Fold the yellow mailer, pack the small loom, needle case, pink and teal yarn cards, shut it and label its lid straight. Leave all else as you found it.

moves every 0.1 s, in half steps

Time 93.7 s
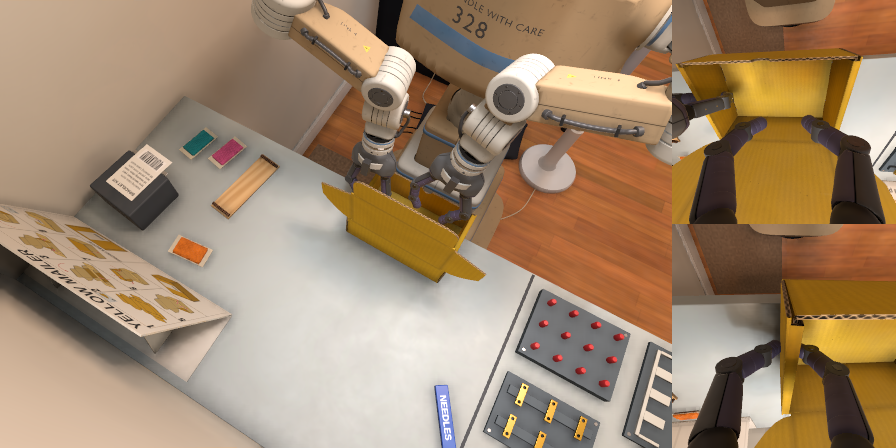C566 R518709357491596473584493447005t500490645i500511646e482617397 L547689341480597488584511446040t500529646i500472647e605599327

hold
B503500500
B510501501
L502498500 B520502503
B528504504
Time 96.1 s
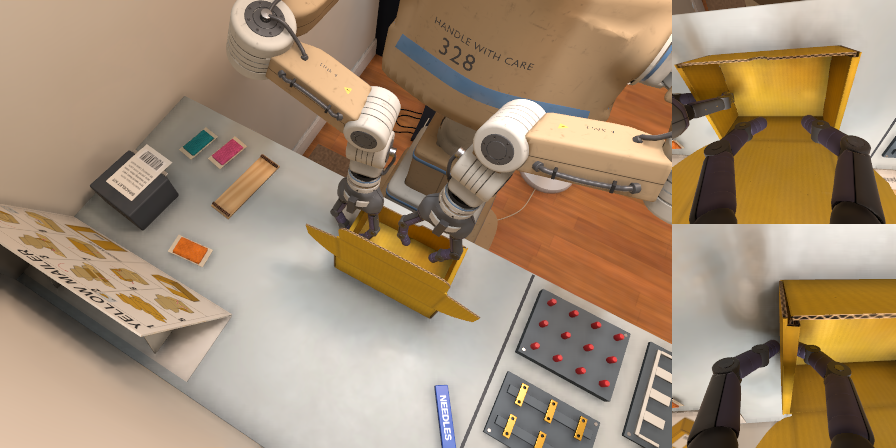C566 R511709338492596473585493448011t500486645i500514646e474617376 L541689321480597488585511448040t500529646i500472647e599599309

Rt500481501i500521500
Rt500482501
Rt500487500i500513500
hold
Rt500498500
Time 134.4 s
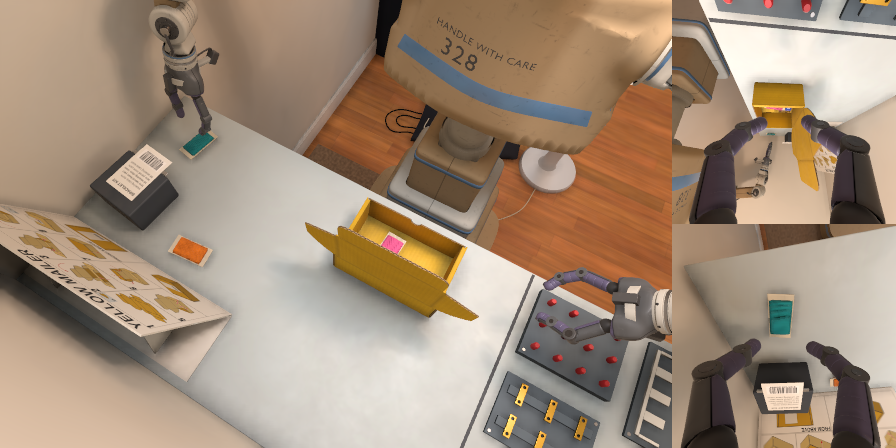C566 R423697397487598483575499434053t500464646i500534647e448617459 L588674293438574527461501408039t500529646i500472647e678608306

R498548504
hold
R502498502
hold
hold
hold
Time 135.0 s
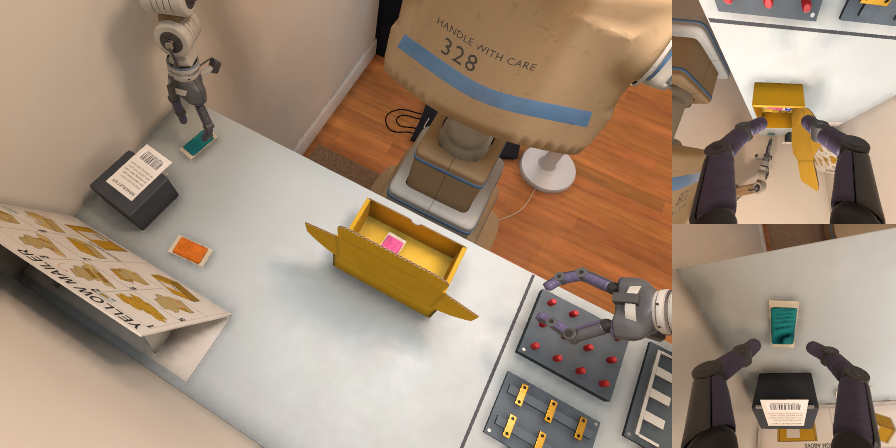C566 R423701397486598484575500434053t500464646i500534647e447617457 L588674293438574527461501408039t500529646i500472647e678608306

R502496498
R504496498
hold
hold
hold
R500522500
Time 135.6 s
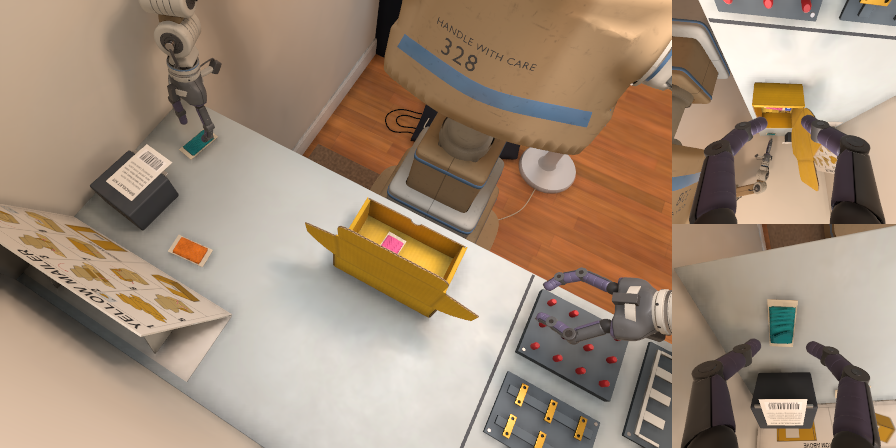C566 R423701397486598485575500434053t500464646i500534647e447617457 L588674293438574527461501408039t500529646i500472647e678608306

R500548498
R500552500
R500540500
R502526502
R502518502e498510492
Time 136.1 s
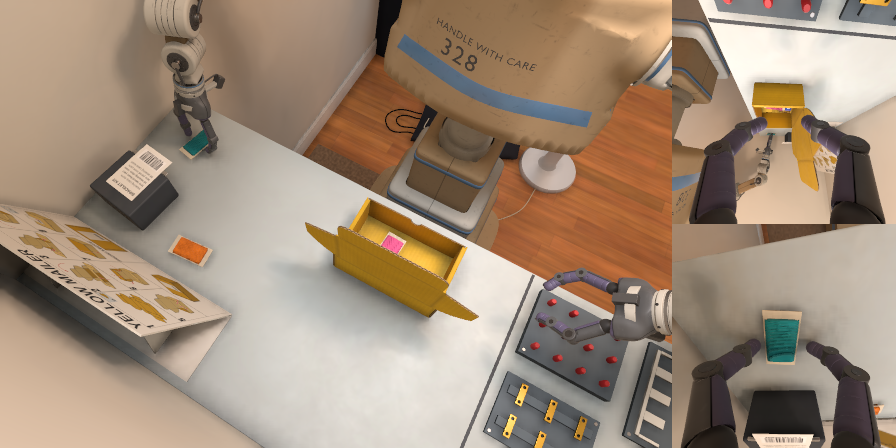C566 R423713397486598485575500434053t500464646i500534647e446619454 L588674293438574527461501408039t500529646i500472647e678608306

Re498508496
hold
R502500502
Rt500505500i500495501
hold
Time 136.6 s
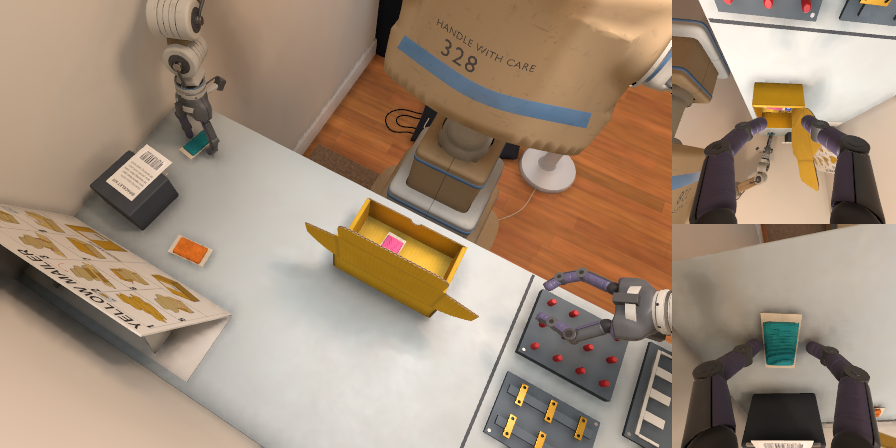C566 R423713396486598484575500434050t500467646i500533647e446620454 L588674293438574527461501408039t500529646i500472647e678608306

Rt500506499i500495500
Rt500506500i500495500
Rt500505500i500494500
Rt500505500
Rt500505500i500495500
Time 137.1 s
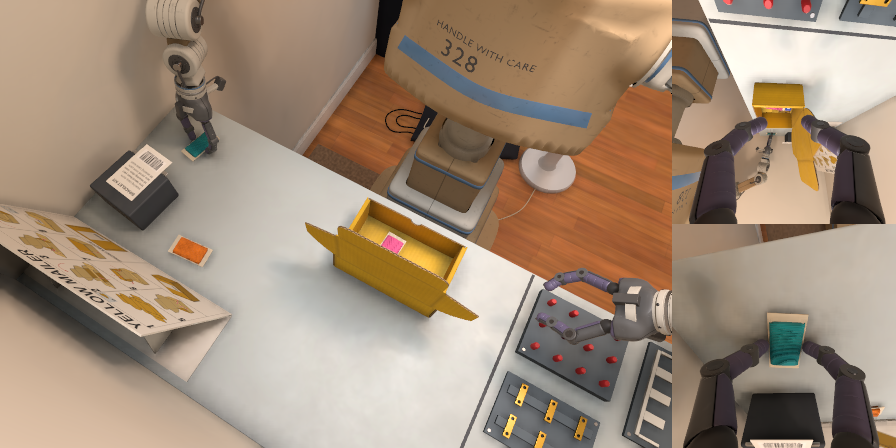C566 R423713396486598484575500434038t500474646i500530647e446620454 L588674293438574527461501408039t500529646i500472647e678608306

Rt500501500i500498500
Rt500503499i500493499
Rt500505498i500490497
Rt500506498
Ri500491498
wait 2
R500476502
R502446502
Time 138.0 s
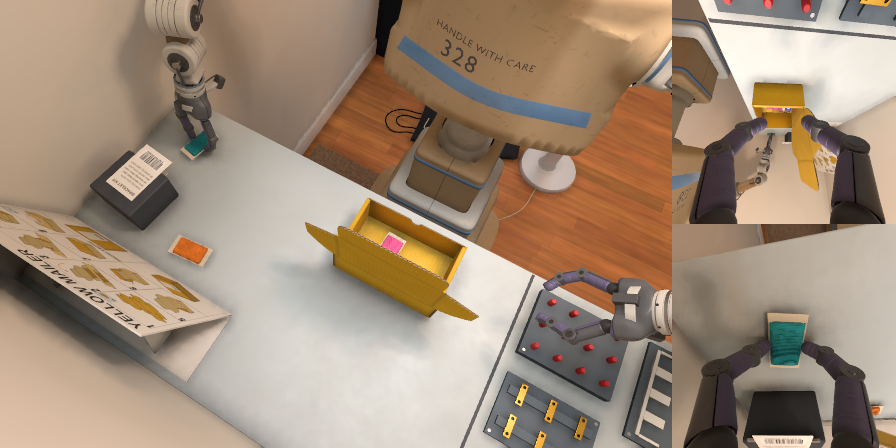C566 R423711397486598484575500434035t500476646i500528646e446620454 L588674293438574527461501408039t500529646i500472647e678608306

R504402498494498502500
R512376496490496502500t500506499i500489498
R528404483490496500500t500507498i500488497
R549452467492496498500t500508498i500487497
R581482438494494496500t500510497i500486496
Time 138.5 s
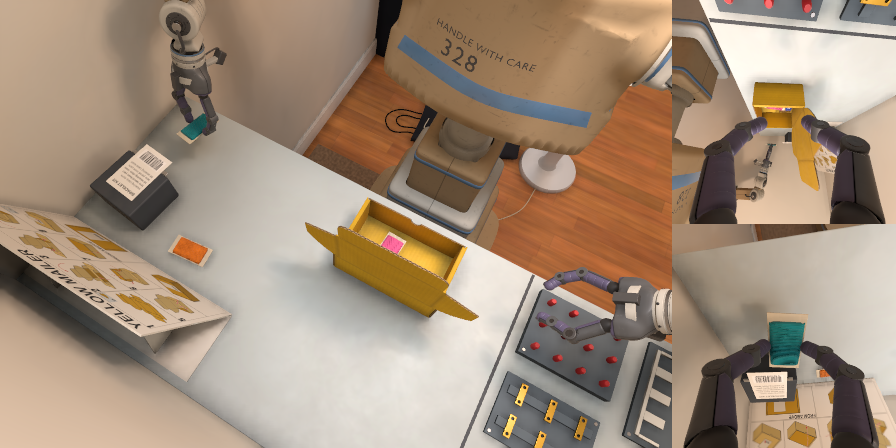C566 R430691391486596476577496437035t500476646i500527646e448617460 L588674293438574527461501408039t500529646i500472647e678608306

R608492418496492494500
R618494413500492496500t500511497i500485496
R616496415504494500500i500484496
R612494415510494502500e501450346
R610494417514494502500e520438333
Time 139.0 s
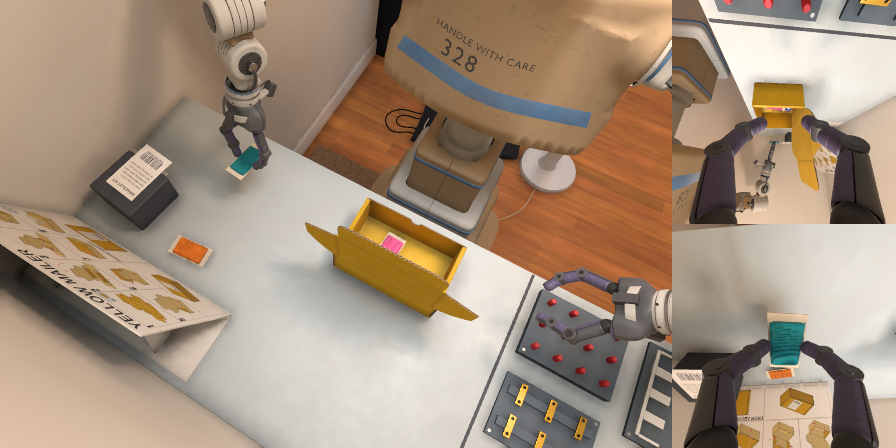C566 R459690369488597480581498442034t500477646i500527646e445609433 L588674293438574527461501408039t500529646i500472647e678608306

R610494423510494502500e538446343
R611496433504494500500e551464367
R617494437502494498500t500509497i500486496e565462376
R617492439500494498500t500508498i500488497e575468386
R617492441500492500500t500507498i500489498
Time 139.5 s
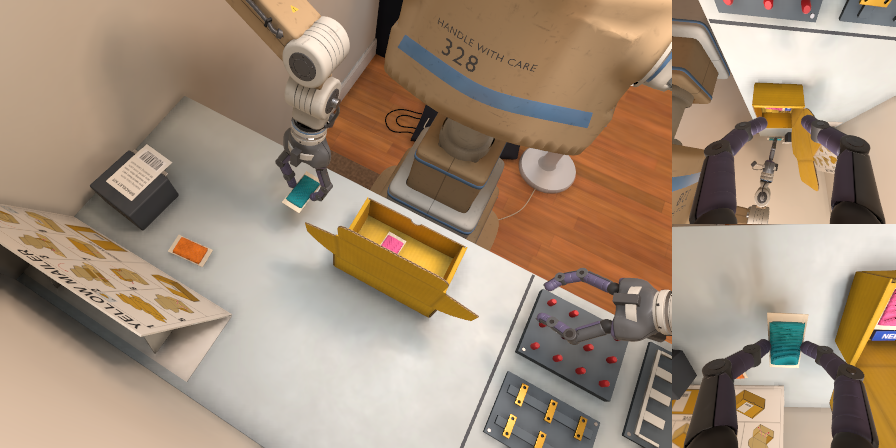C566 R489689351488598483584501446034t500476646i500527646e460597397 L588674293438574527461501408039t500529646i500472647e678608306

R619494443498492498500t500506498i500491498
R611496447498494498500t500505499i500493499
R607498450
R605498452496498500500i500492498
R605498456496498500500e601494446
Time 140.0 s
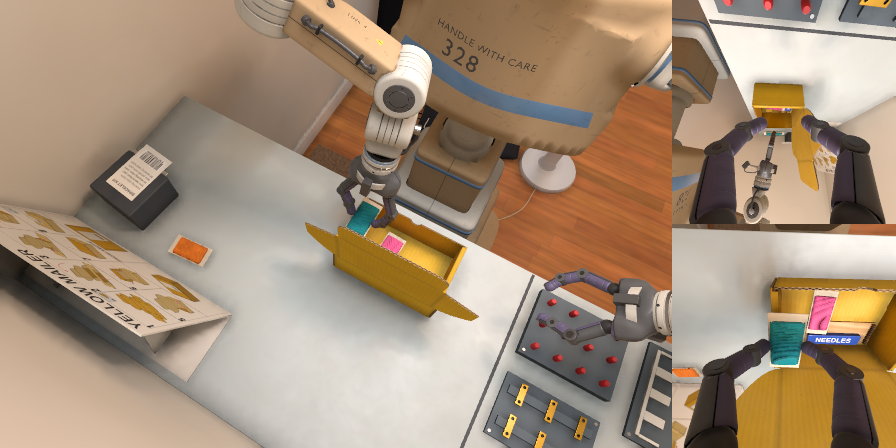C566 R517689337488598482586501449035t500476646i500528647e482597376 L588675293438574527461501408039t500529646i500472647e678607306

R595496462496498502500e599480462
R575496470494498502500i500491498e583486474
R544498483i500492498e546500485
R514498496t500505498
hold
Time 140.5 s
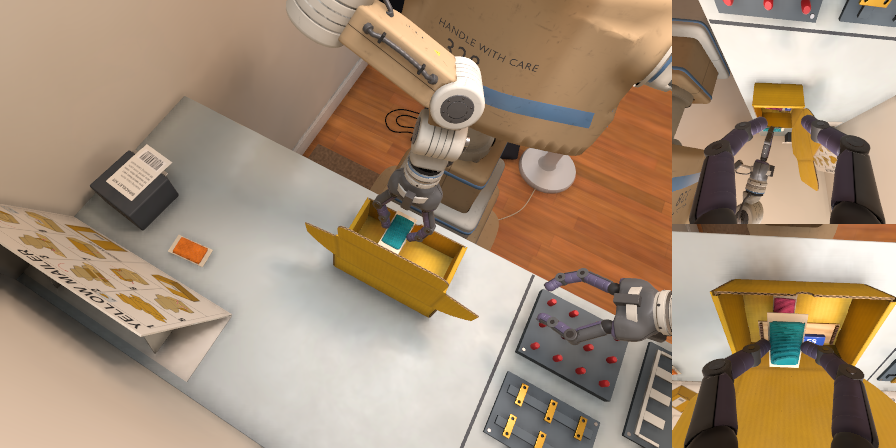C566 R531689332487597480586501450035t500476646i500528647e499595370 L588674293438574527461501408039t500529646i500472647e678607306

hold
hold
hold
hold
R498498506
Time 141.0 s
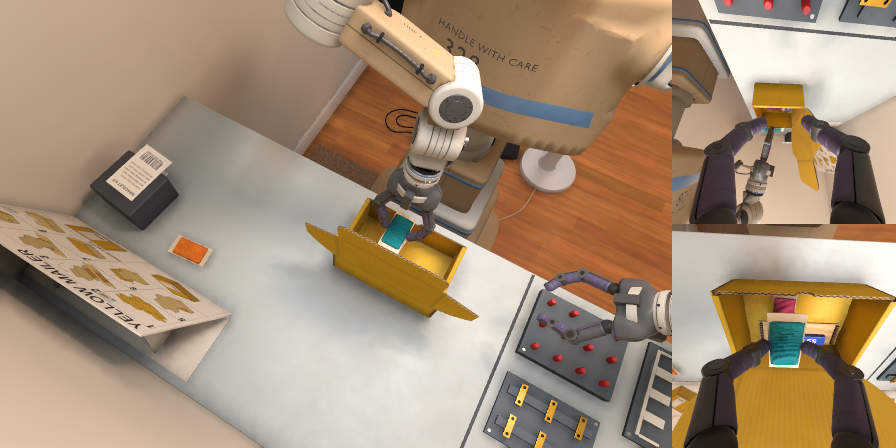C566 R531689332488597479586500450035t500476646i500528647e499595370 L588675293438574527461501408039t500529646i500472647e678607306

hold
hold
hold
R502528508496500502500
R504558512492500504500
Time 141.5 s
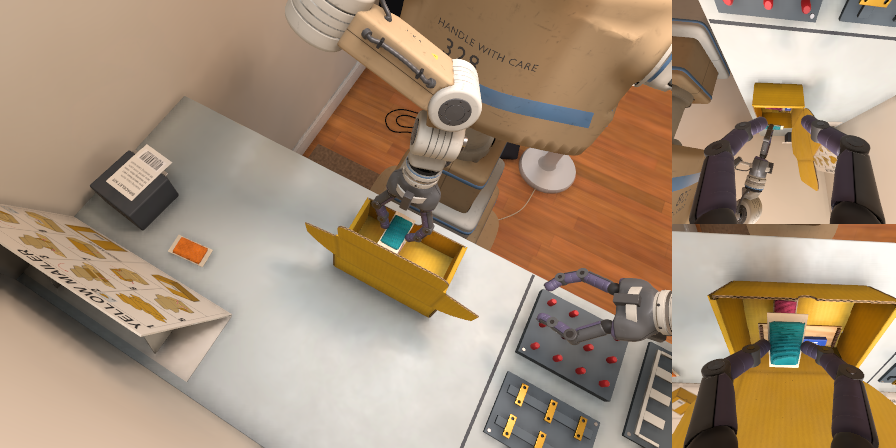C566 R531693333487597478586500450035t500476646i500527647e499596369 L588674293438574527461501408039t500529646i500472647e678607306

R502568508492500504500
R498560502t500506498i500491498
R494552496t500505499i500493499
R494542494
R494530492498500500500
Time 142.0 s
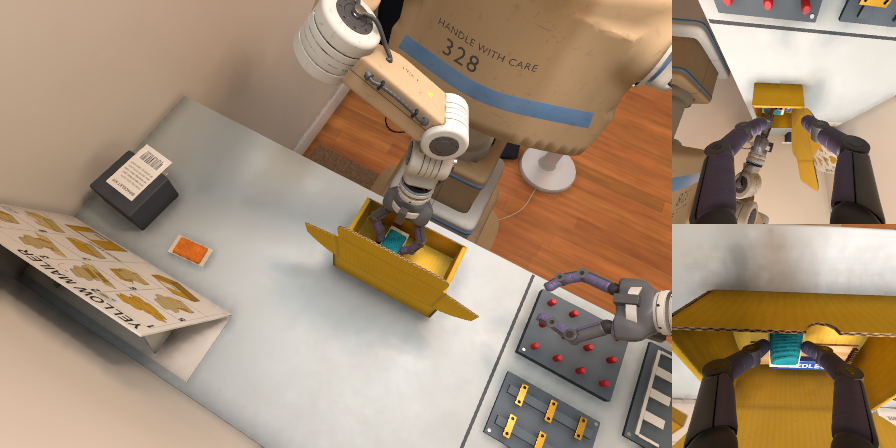C566 R530707331485596476586500450035t500476646i500528647e501607366 L588675293438574527461501408039t500529646i500472647e678607306

R496520496t500504499i500494499
R496508500t500501500i500498500
R498502502t500499500i500501500
Rt500497500i500503500
Rt500495500i500505500
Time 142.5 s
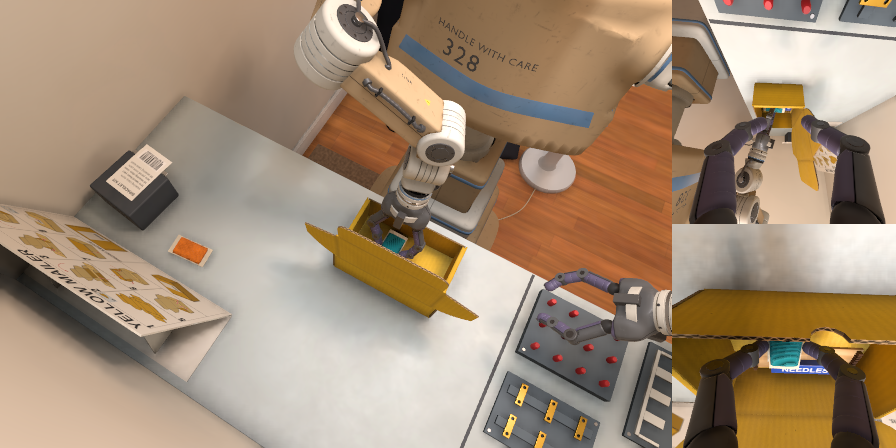C566 R530709331485596475586500450041t500473646i500530647e501610365 L588675293438574527461501408039t500529646i500472647e678607306

Rt500491500i500506500
Rt500493500i500504500
Rt500497500i500501500
Ri500499500
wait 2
R492498492
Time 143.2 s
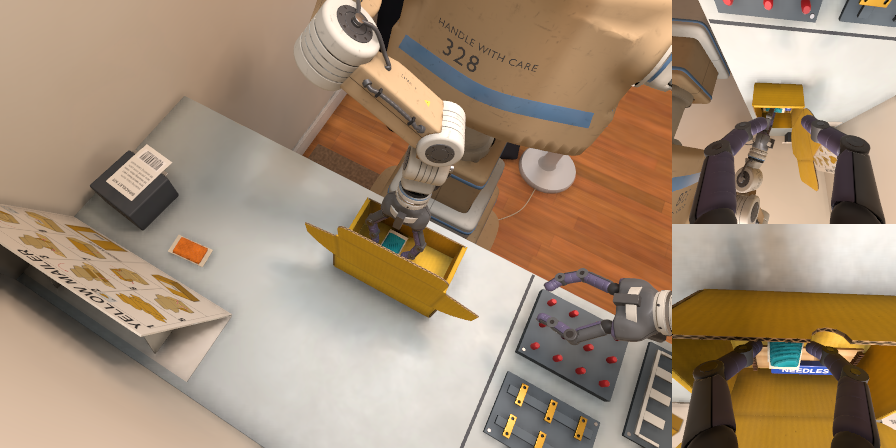C566 R530710331485596475586500450051t500467646i500534647e501610365 L588675293438574527461501408039t500529646i500472647e678607306

R486498480
R483498476
R486500478
R490504482e498518498
R492506488t500494500i500505500e498520498
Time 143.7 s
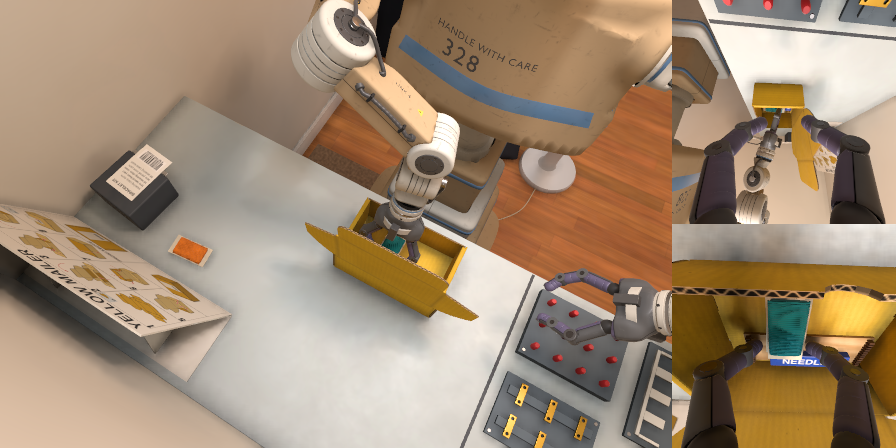C566 R526710325485596475586500450050t500467646i500534647e500612365 L588675293438574527461501408039t500529646i500472647e678607306

R494504498t500493500i500507500e500514498
Rt500494500e498506500
R500498504t500496500
Rt500498500
hold
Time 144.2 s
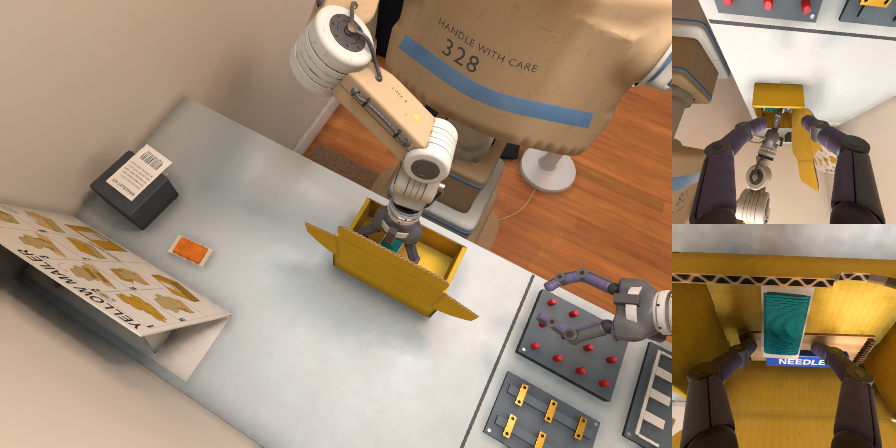C566 R526711324485596475586500450064t500459646i500540647e499613365 L588675293438574527461501408039t500529646i500472647e678607306

hold
hold
R498498504
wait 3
R502478506 L473506477508504508500t500509500i500491500
R506460510t500494500i500506500 L447514449516508516500
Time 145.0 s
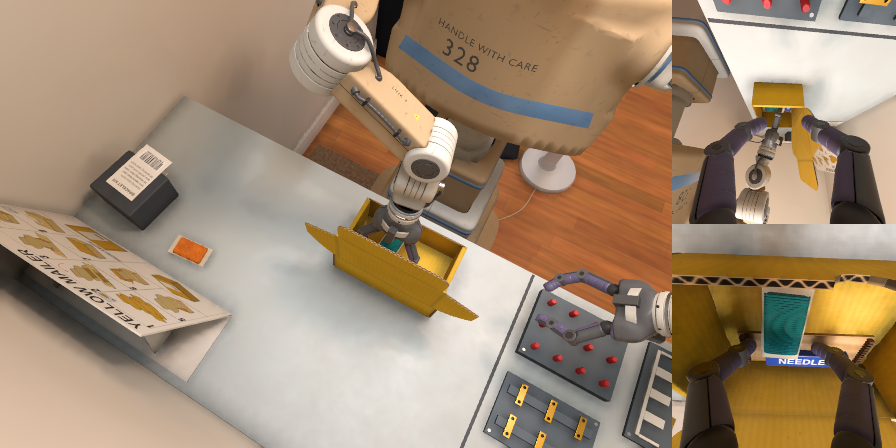C566 R526710324485596475586500450064t500459646i500540647e499612365 L587675291437572529460502408043t500531646i500471647e676608304

R510462510t500482500i500518500 L424524426522512521500
R514478514502500500500t500472500i500529500 L416526418525512525500
R522488517504500498500t500477500i500525499 L412528422523508525500
R530496519506498498500i500514499 L413526436519504524500
R534502519506498496500t500495499 L417520468512502516500
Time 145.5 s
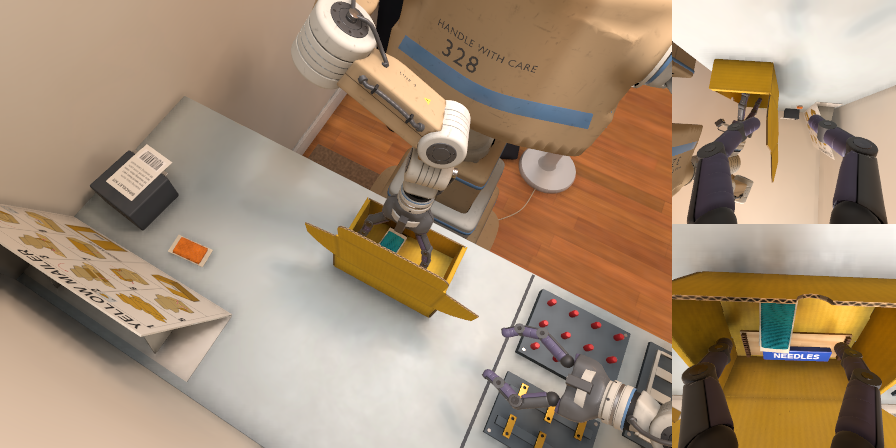C566 R531705327486596477587500450124t500429646i500570647e501609365 L566682272428550548451512414057t500537646i500464647e644622293

R532504517506500496500 L422514496506500510500
R524506513506500498500t500499500 L420508518
R514510510504500498500 L427506526
R504520506t500501500 L452502521
R500528504 L482498510
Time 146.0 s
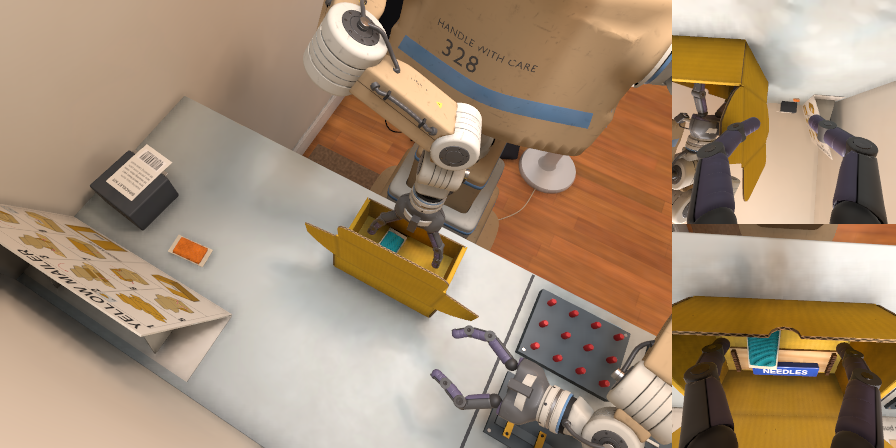C566 R536708330489598481587500450126t500428646i500571647e504612364 L548685273427546550450512415057t500537646i500464647e627630294

R500530502
R502528502 L502496504
R498516504
R498504504
hold
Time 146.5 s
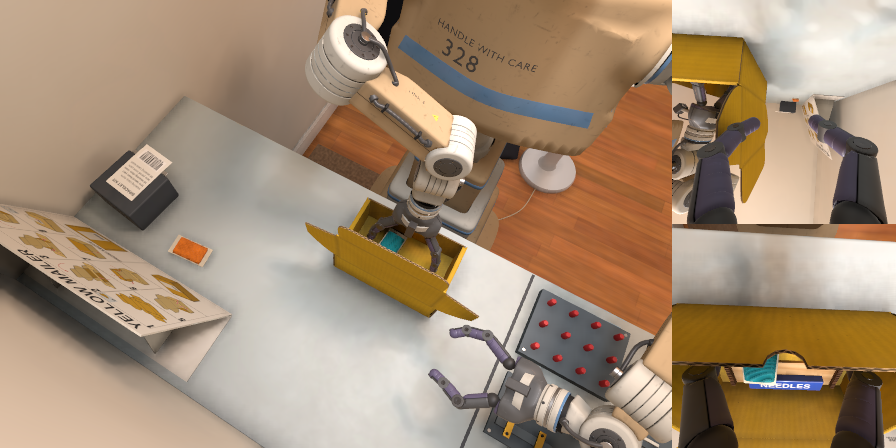C566 R536713330489597481587500450126t500428646i500572646e505616364 L547685273426546549450512414057t500537646i500464647e628630294

hold
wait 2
L500496508
Ri500498501
Rt500499501
hold
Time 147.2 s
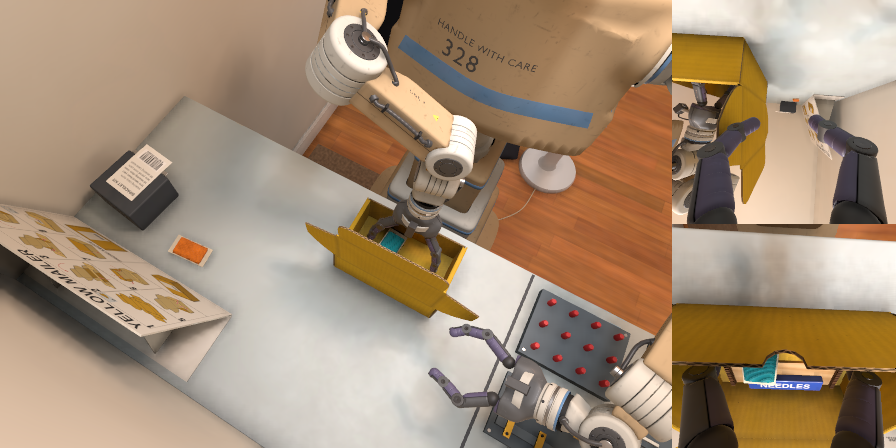C566 R537713330489597481587500450126t500428646i500572647e505616364 L547685274426546549450512414057t500537646i500464647e628629294

hold
L508496514
Ri500498501 L519494524498500500500
Rt500504501i500492502 L525494533
Rt500508502i500486504 L525494537
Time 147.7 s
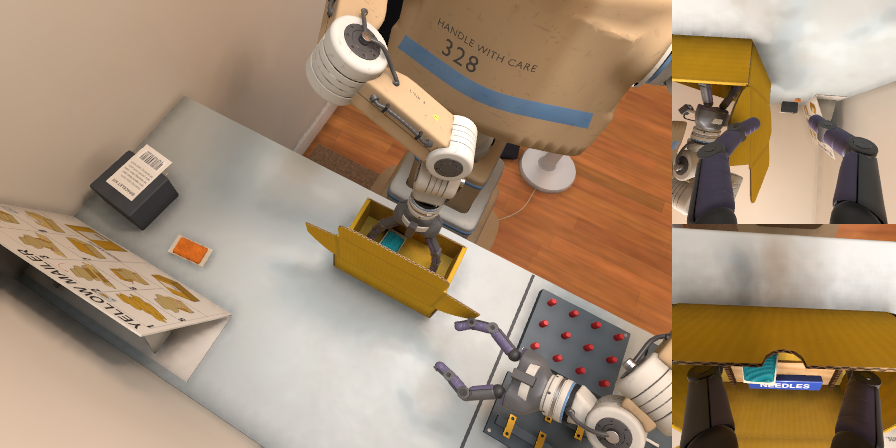C566 R537713330489597481587500450126t500428647i500571647e505616364 L550684277426546549450511414057t500537646i500464647e636628293

Rt500511503i500481504 L521496542500500500500
Ri500483504 L519494544i500499500
Rt500508502i500487503 L515496544i500498500
Rt500504501i500493502 L511496544i500497500
Rt500502500i500496501 L501496544
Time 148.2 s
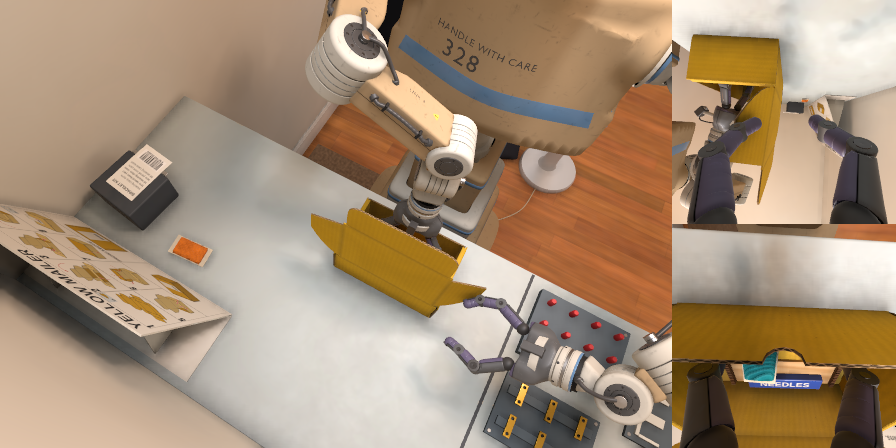C566 R537713330489597481587500450118t500432648i500566648e505616364 L555684287426546549450511414055t500537646i500465647e647626294

Rt500500499i500499501 L493494546i500496500
Ri500500501 L483494540
Rt500499500i500501500 L477494535i500495500
Rt500498500 L471494531i500494500e484498498
Ri500502499 L469492527t500494500i500503501
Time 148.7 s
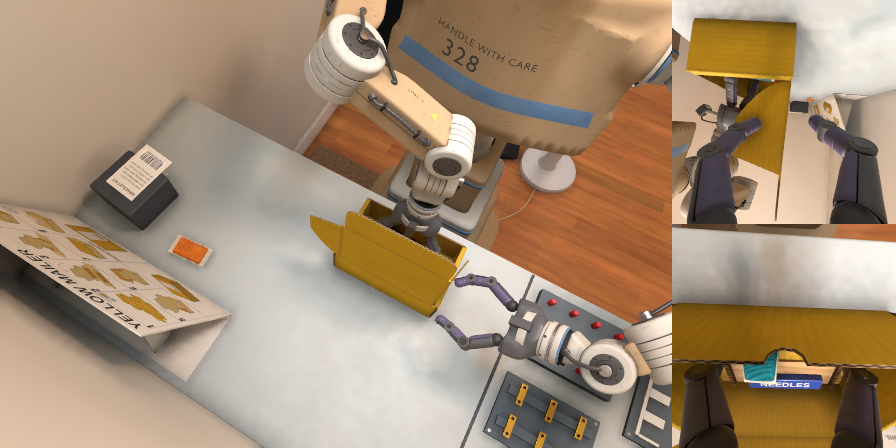C566 R536713330489597480587499450119t500431647i500567648e504616364 L551683296426546549450511414056t500537646i500465646e649626294

L469490525t500489500i500504501
Rt500499499i500503499 L472492521t500495500
L476494517t500495499i500505500
Rt500498500 L478492514t500499500i500502500
L480494512t500493498i500508498
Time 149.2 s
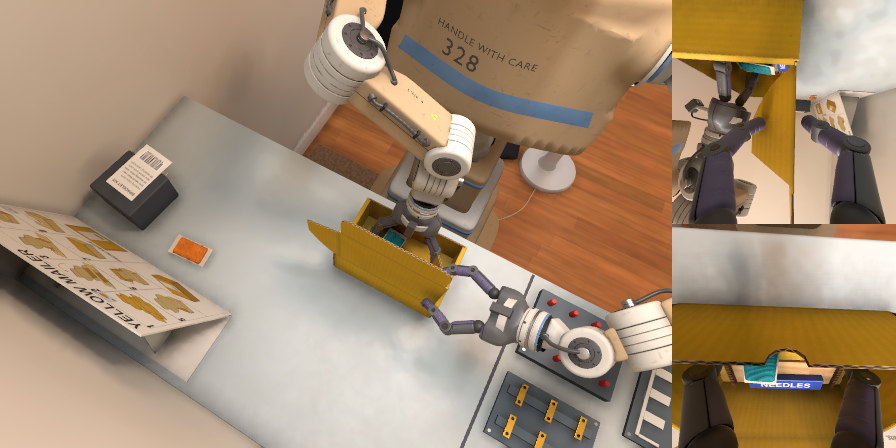C566 R536713330489597480587499450122t500430646i500568647e504616364 L544682300426546549450511414041t500528646i500470647e645626293

Rt500499500 L482494512t500494499
L482496510
L482496508
L480496506
L480496504
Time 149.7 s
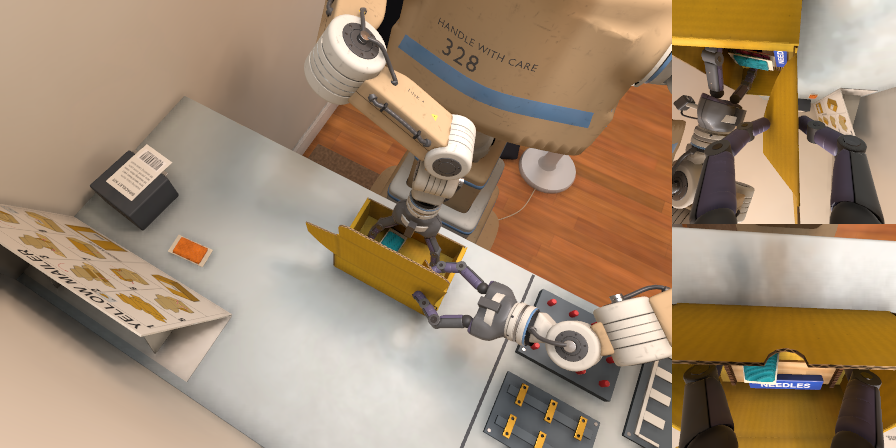C566 R536713330489597480587500450123t500429646i500569647e504616364 L540682302426546549450511414030t500522645i500476645e641627293

L484496502t500496500i500505500
L488496500
Li500505500
Lt500497500i500505500
Lt500496499i500506499
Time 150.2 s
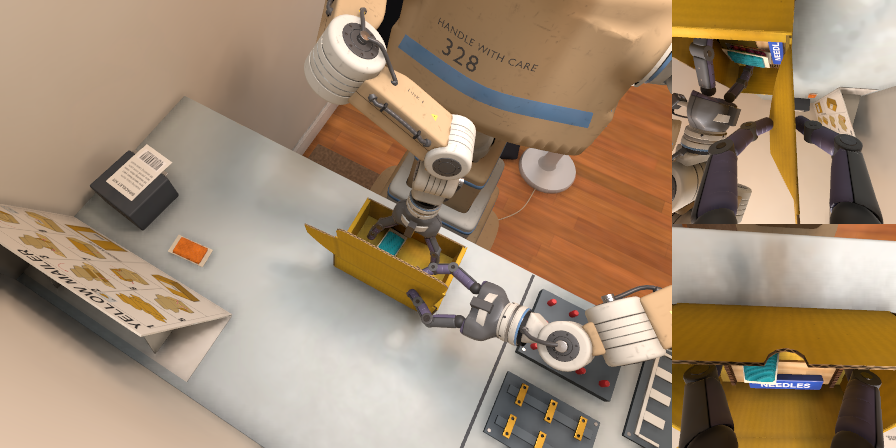C566 R536713330489597480587500450123t500429646i500569647e504616364 L537681302426546549450511414021t500518645i500480645e639627293

Lt500495499i500507499
R500498502500500500500 Lt500494498i500508498
Lt500493498i500509497
Lt500492498i500510497
Lt500493498i500510497
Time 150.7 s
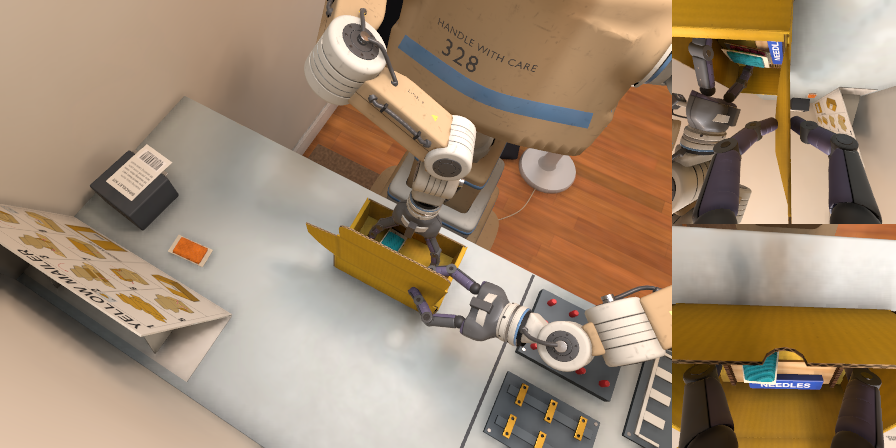C566 R536713329489598481587500450124t500429646i500570647e504616364 L537682302426546549450511414010t500513644i500487644e639627293

Lt500492498i500510497
R498498504 Lt500492498i500510497
Lt500495499i500506498
L498498502
L496498500t500495498
Lt500494498i500508497
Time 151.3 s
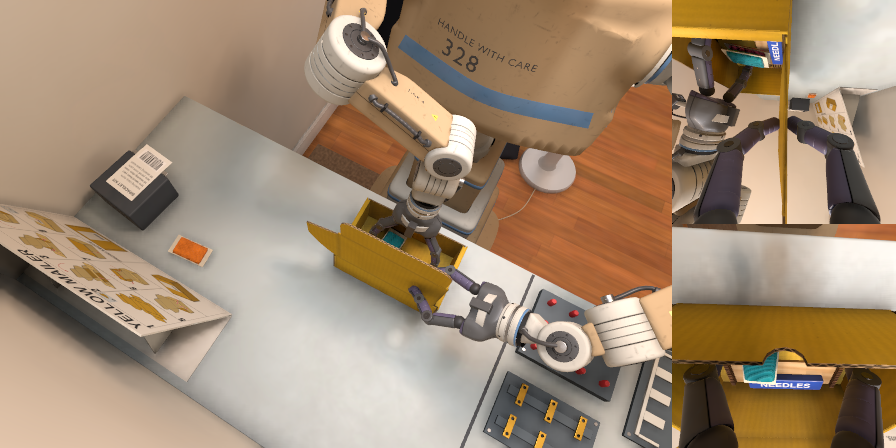C566 R536713330489597481587500450124t500429646i500570647e504616364 L537682301426546549450511414005t500510644i500489644e639627293

Lt500493498i500509497
hold
Li500510496
Lt500493497i500511496
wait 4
L498498502
hold
L498498502
hold
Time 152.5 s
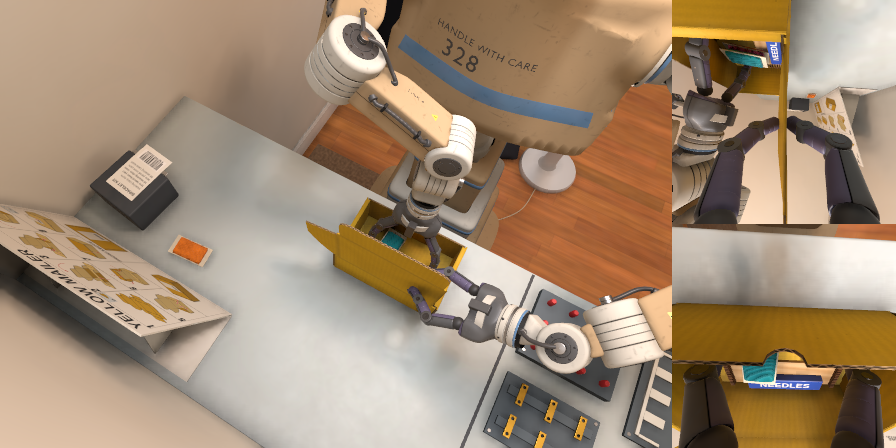C566 R536713330489597481587500450124t500429646i500570647e504616364 L537682301426546549450511414004t500510645i500489645e638627293

hold
Lt500495498i500509497
Lt500498499i500503499
Lt500501500i500499500
Lt500503500i500497500
Lt500505500i500495500
Lt500516500i500485500
Lt500516501i500484501
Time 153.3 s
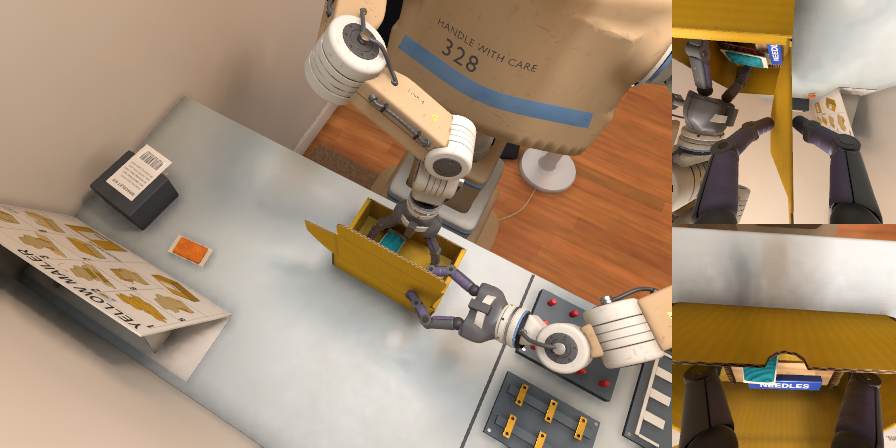C566 R536713330489598481587500450125t500429646i500570647e504616364 L537682301426546549450511414027t500522645i500478646e638627293

Lt500510501i500485501
Li500490500
Li500494500
Lt500499500
Li500500501
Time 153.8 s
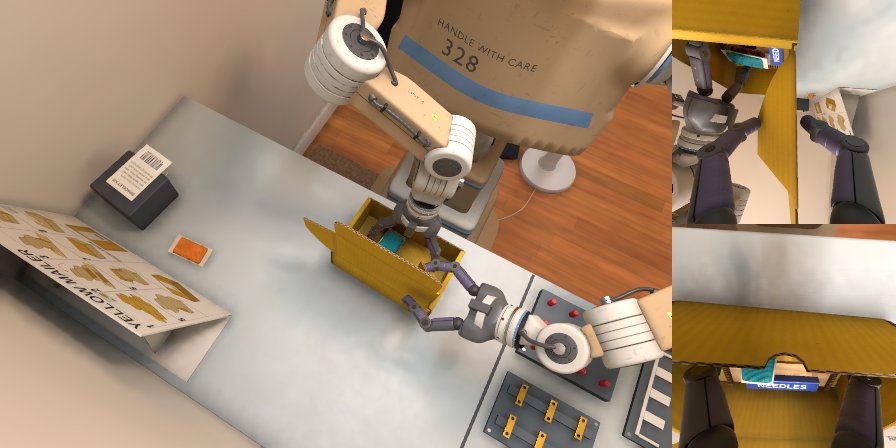C566 R536713330489598481587500450125t500429646i500570647e504616364 L537682301426546549450511414046t500527646i500465646e638627293

Li500502501
Li500504501
Li500505500
Li500505500
Li500505500
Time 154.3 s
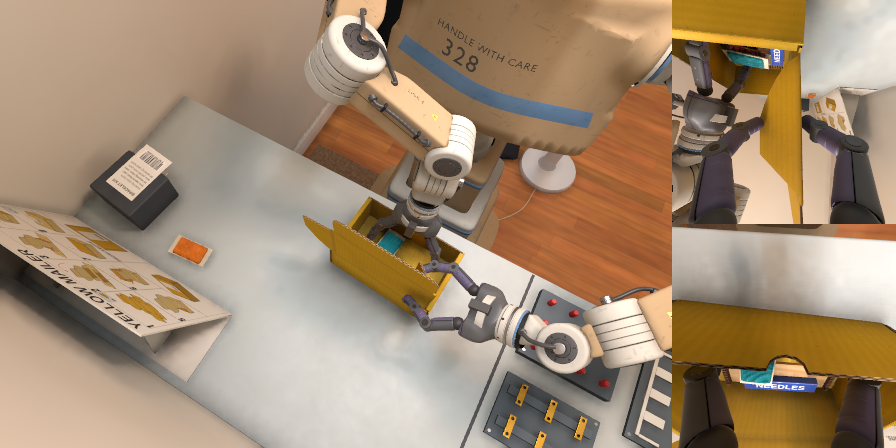C566 R536713330489597481587500450125t500429646i500570647e504616364 L537682301426546549450511414041t500527646i500469647e638627293

Li500505500
L502496504t500505500i500499500
L518492504i500498499
L540486497i500496499
L570480480
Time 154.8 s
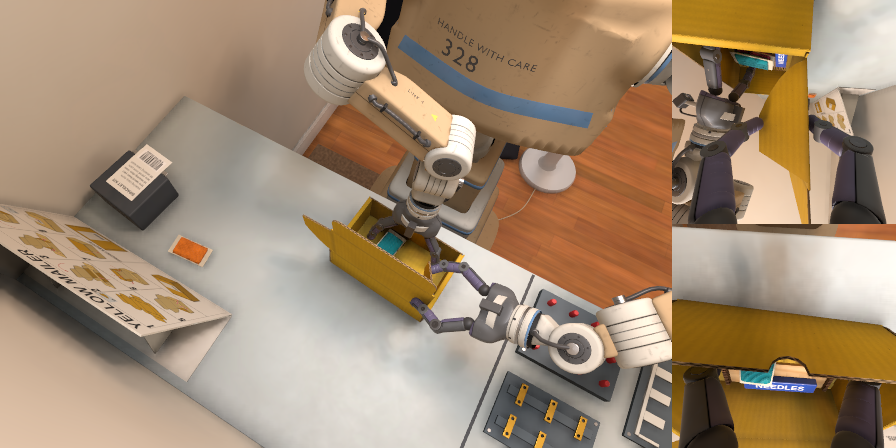C566 R536713330489598481587500450125t500429646i500570647e504616364 L542680300426546549450511414048t500532646i500468646e642626293

R500494504t500503501i500496501 L587478464498500498500t500496499i500506499
R500482504t500507501i500489502 L577484472500498492500t500487497i500519496
R498464504t500511502i500483503 L556492497502492482500t500479494i500530491
R498442506t500511502i500483503 L543498525503478462500t500480494i500528490
R498426508498498500500t500505499i500498498 L539500545503464444500t500509503i500488504
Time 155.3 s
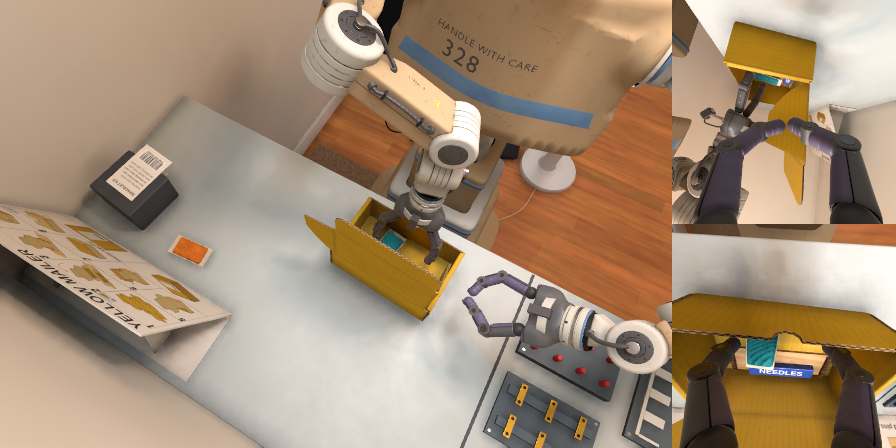C566 R536705330489597480587499450095t500441649i500553650e503611365 L559679298431559541464521409000t500511641i500496638e656620295

R494428512496496498500t500504498i500499497 L533502549503458444500
R488436516496494498500t500504498i500499497 L527504543501458452500e500460502
R484442516496492498500t500508499i500493499 L523504537499458456500e486460498
R480446518496490496500t500510499i500490499 L521504538499454458500e464458499
R455454531496480494500t500509500i500489500 L521508546497434452500
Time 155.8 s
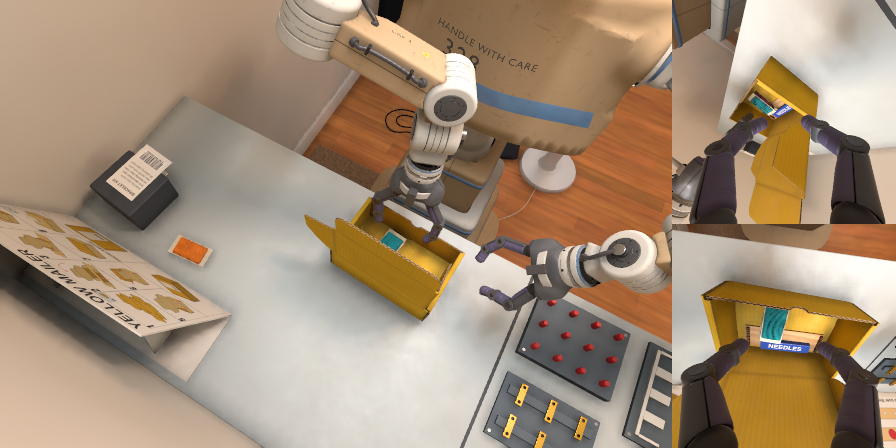C566 R533689334494597475590495457078t500452646i500546647e495600369 L567681308450585516514527405039t500528646i500473647e656609296

R423464546494468490500t500507500i500489500e379476565 L519512550493416448500t500505500i500494500
R391474560492456486500t500506500i500488500e340492604 L499510544491416456500t500517500i500482500
R380482569488448484500t500506500i500490500e327518644 L471512537493428468500t500528500i500472500
R383486567484440482500t500506500i500495500e340542676 L429518548495436476500t500535500i500465500
R399488552480436482500t500501500i500500499e380554681 L395520564496444482500i500472499
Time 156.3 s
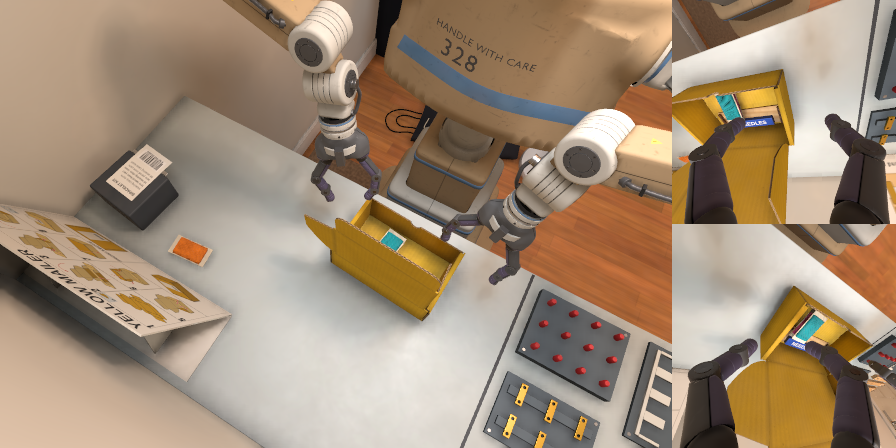C566 R506684348519593467598480502055t500461646i500533647e457601399 L559686318479597487575507435106t500563647i500440648e620596300

R414492522474432479500t500502500i500504500e422560658 L390526569496458486500i500483499
R428496488465428477500 L401534560496474490500t500507499e364522581
R427496448453428475500 L425544538498486496500e403530566
R422496424447432473500 L444550519498492498500t500502500
R422498414447442475500 L464554509t500499500
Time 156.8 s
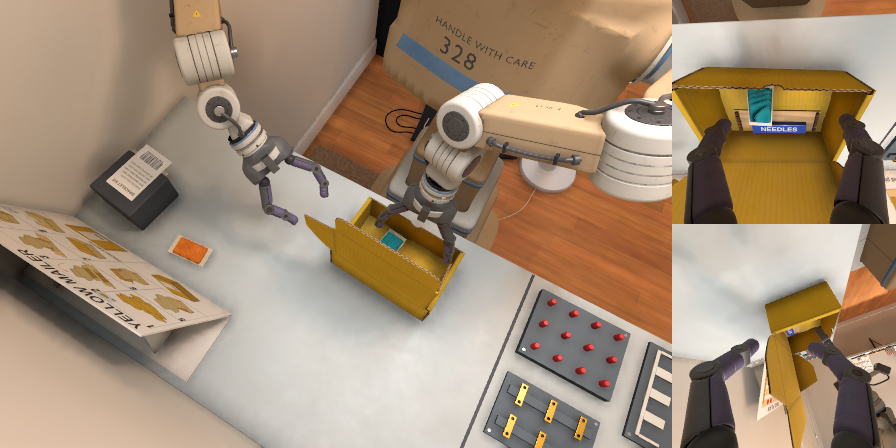C566 R486683338561570462571474566058t500462646i500537647e446614422 L538697329490598481587499450126t500573646i500428647e587601318

R430498418450456479500 L484554504
R438498421452466483500 L498552502
R454498429460476487500 L504550502500500502500
R475500439474486491500 L502548502
R511500440486494496500 L502540502
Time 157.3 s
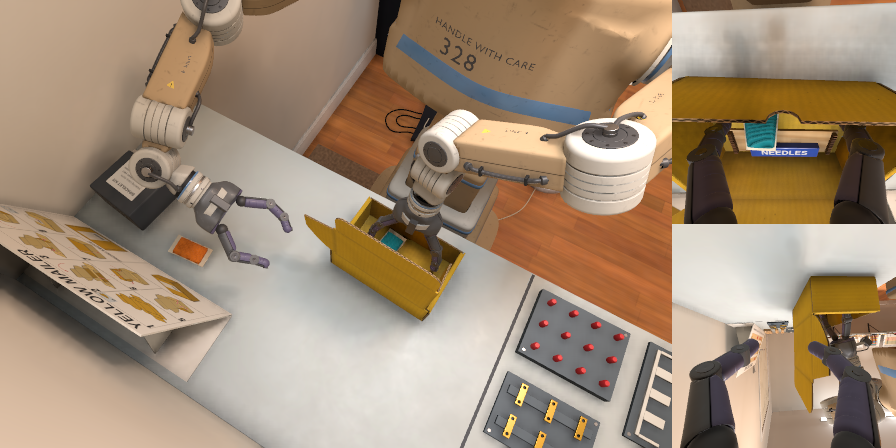C566 R474683320578547460549491587058t500462646i500537647e453625400 L536711329489598481587500450126t500572646i500428647e583612320

R553504439494498498500 L504530502
R561504451 L504518502
R533500477
R510498496
hold
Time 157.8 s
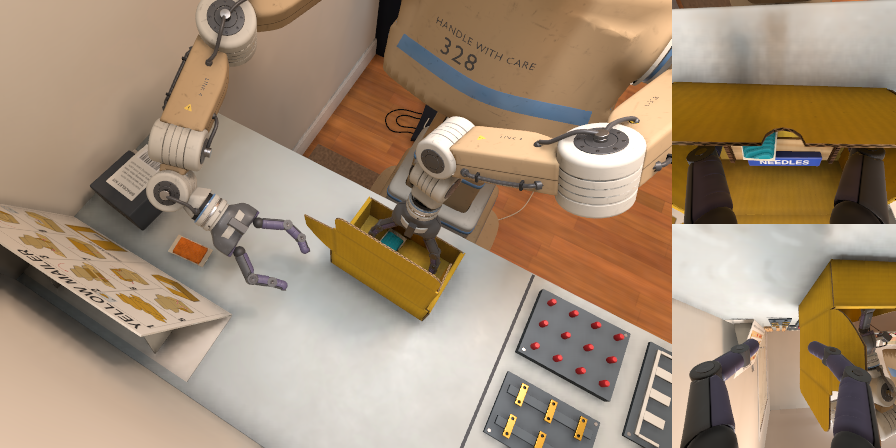C566 R482684312579546460549492587058t500462646i500537647e459629392 L536713329489597480587500450126t500572646i500428647e582615320

L504504500i500501500
hold
hold
R506496500
hold
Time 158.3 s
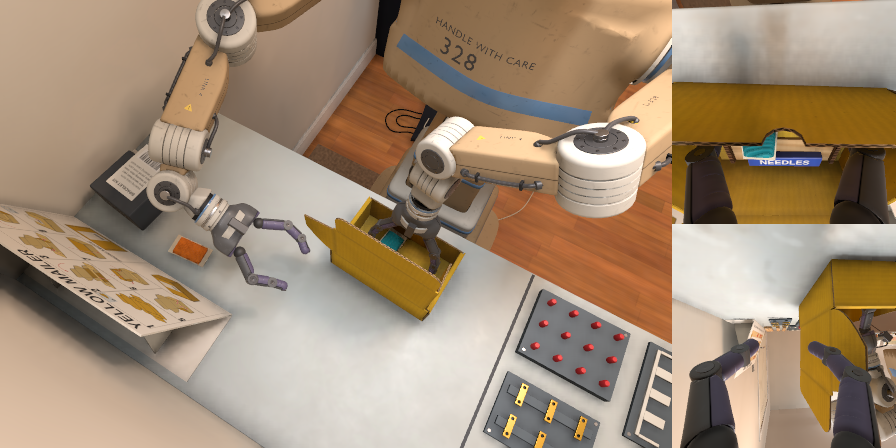C566 R482684311579546460549492587058t500462646i500537647e459629392 L536713329489597480587500450126t500572646i500428646e582615320

R506496502
hold
Lt500499501
hold
hold
Li500502501
